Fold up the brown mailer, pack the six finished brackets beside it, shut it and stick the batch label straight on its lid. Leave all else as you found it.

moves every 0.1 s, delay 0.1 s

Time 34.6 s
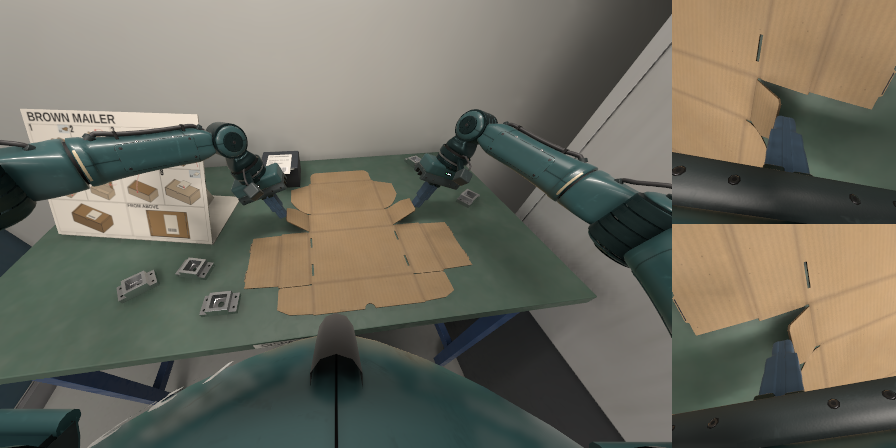C546 R553603362466594496407466488000e599555295 L465604352533594504407534488000e396539295 E500546

hold
hold
hold
hold
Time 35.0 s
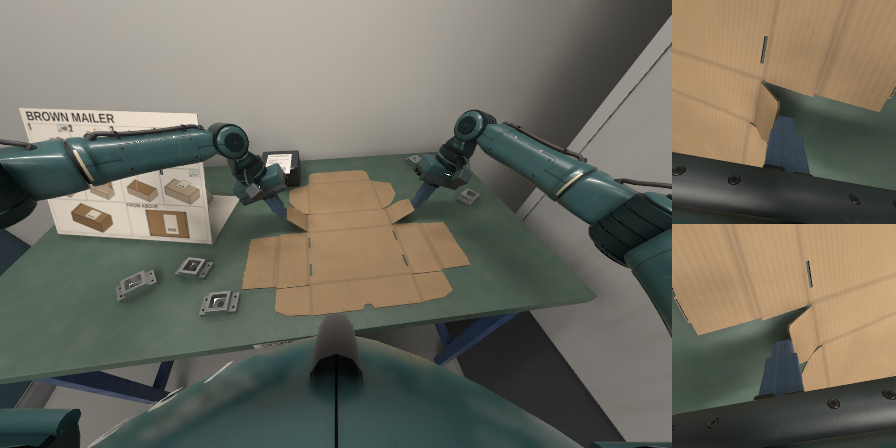C546 R553603361466594496407466488000e599556294 L466604351534594504407534488000e397539294 E500546

R491495499 L504495500
R483490498 L508490500
R480488497 L513488500
R481490497 L517490502
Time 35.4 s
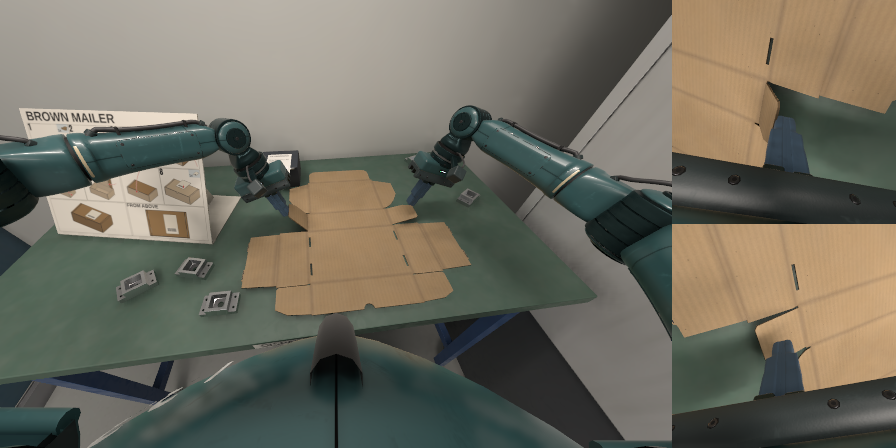C546 R546600360466594496407466488000e597555296 L470600351534594504407534488000e398538296 E500546

R480493497 L520493503
R479496498 L521496503
R478501498 L522501503
R477507497 L522507503
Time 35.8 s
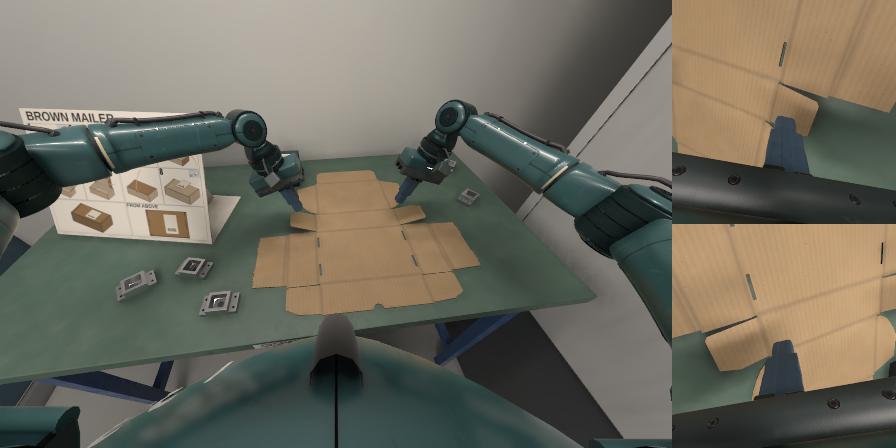C546 R538598360466594496407466488000e594555298 L479599353534594504407534488000e405537300 E500546

R479513497e492505503 L521513503
R481516497e493503503 L519516503
R485517498e493506502 L516518502
R487518498 L512519502
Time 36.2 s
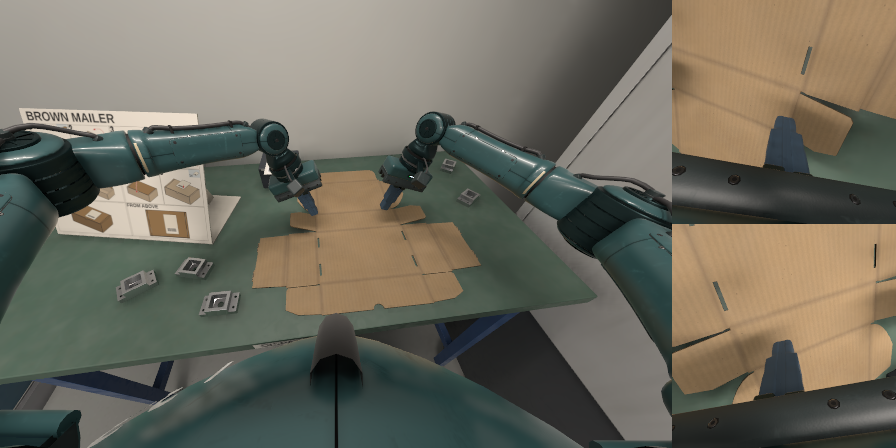C546 R529606358466594496407466488000e590557299 L488607354534594504407534488000e412541303 E500546

R490520499 L509520502
R493520499 L508520501
R496513499 L504513500
R499503500 L501502500500499500500
